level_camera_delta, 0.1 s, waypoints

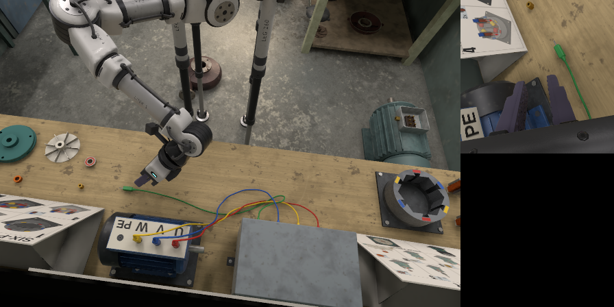R -205 718 293, -67 73 -14, 32 45 83, 25. Camera 854, 4 89 46, 100 -4 0

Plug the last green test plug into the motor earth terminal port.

R499505502510497502500
